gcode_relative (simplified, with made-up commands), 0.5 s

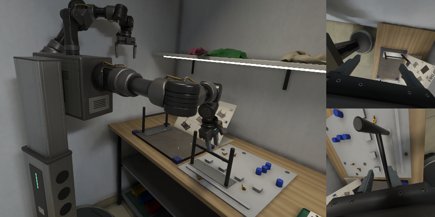R 284 -659 163, 32 -12 -94, -88 33 -34, 40. L 451 20 527, 0 0 -100, 90 -43 0, 110. Base. Camera -543 -849 573, 83 47 -29, 51 -86 6

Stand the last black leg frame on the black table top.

T1 G91 G1 X0.0 Y0.0 Z-1.1
